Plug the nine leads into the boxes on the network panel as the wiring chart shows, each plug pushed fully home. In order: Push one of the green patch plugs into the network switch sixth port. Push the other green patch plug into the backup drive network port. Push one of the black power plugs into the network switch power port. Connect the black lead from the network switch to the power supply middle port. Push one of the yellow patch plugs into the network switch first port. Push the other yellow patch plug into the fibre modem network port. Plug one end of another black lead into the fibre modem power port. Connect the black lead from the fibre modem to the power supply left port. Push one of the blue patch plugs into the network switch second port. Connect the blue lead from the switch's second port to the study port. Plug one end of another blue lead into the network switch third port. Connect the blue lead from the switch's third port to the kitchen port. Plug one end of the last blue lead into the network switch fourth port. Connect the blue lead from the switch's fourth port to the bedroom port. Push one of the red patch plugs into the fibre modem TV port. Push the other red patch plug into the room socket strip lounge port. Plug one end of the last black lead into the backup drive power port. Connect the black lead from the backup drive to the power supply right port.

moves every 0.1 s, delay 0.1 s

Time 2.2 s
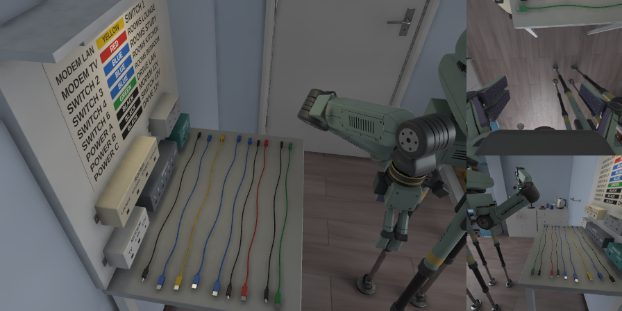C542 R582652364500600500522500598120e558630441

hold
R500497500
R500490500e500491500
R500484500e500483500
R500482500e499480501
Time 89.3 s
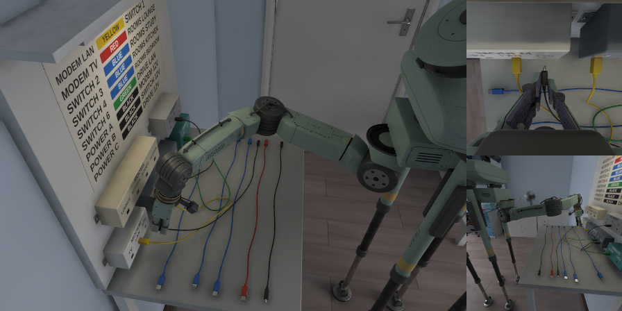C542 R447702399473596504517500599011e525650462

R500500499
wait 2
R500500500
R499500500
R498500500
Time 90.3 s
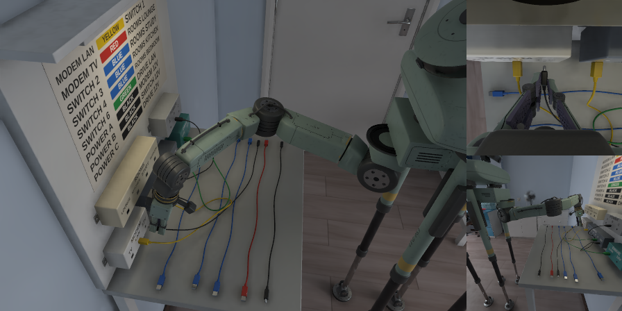C542 R445702399473596504517500599011e525650461

R495500501
R495500501
R494500501
R493500501e498496495
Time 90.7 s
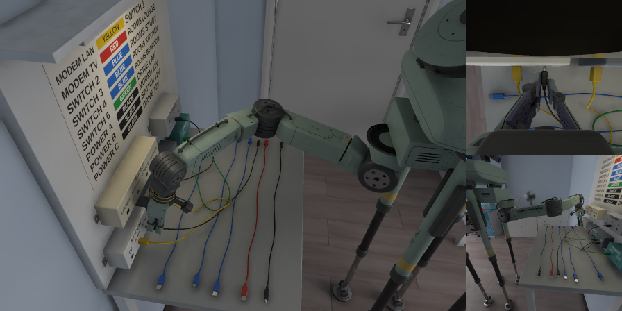C542 R443702400473596504517500599011e524651460

R492501501e498496495
R492501501e498501497
R491501501e498501497
R490501502500500502500e499501498
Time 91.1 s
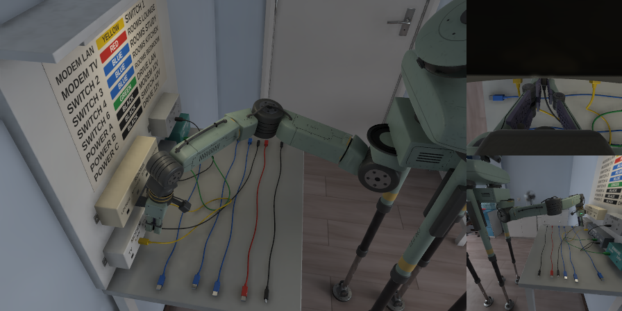C542 R442702400474597505517500599011e524650458

hold
hold
R497501500
R499500500500500502510
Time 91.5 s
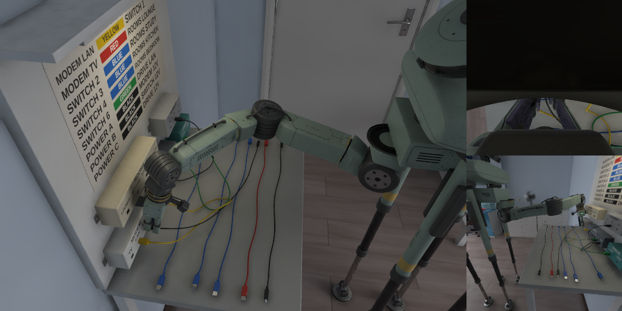C542 R441702400475597505517500599011e523650458

R500500500
hold
hold
R500499500
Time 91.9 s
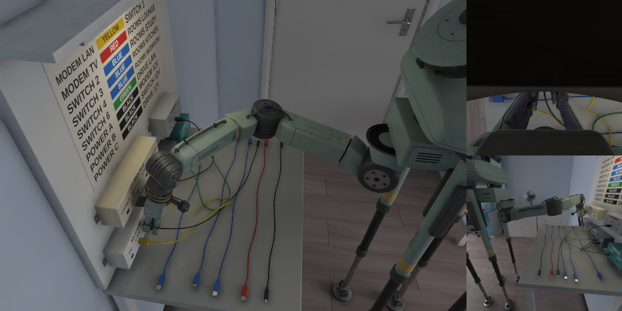C542 R441702400473596505517500599021e524650458

R502496500
R506492499
R513486498500501500500
R521481497500502500503
